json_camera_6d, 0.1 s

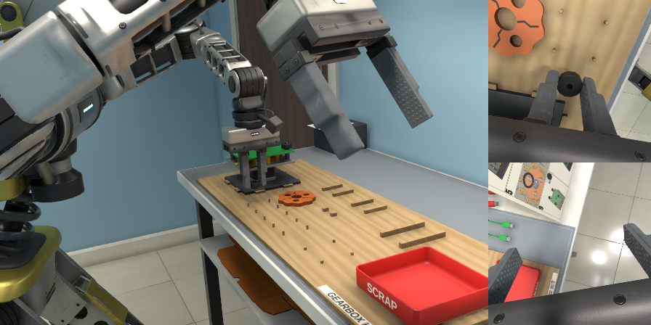R 115 -31 410, 47 87 -15, -68 25 -69, 110. L 22 39 1053, 8 96 27, -93 17 -33, 25. Base. Camera 378, -8 -96 -27
{"right": {"position": [0.115, -0.031, 0.410], "rotation": [0.561, -0.427, -0.709, -0.680, 0.251, -0.689], "gripper": 0.110}, "left": {"position": [0.022, 0.039, 1.053], "rotation": [0.362, 0.225, -0.904, -0.929, 0.171, -0.330], "gripper": 0.025}, "base": [0.000, 0.000, 0.000]}

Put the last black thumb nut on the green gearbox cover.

{"right": {"position": [0.115, -0.032, 0.410], "rotation": [0.563, -0.426, -0.708, -0.679, 0.251, -0.690], "gripper": 0.110}, "left": {"position": [0.019, -0.008, 1.041], "rotation": [0.379, 0.222, -0.898, -0.922, 0.174, -0.345], "gripper": 0.014}, "base": [0.000, 0.000, 0.000]}
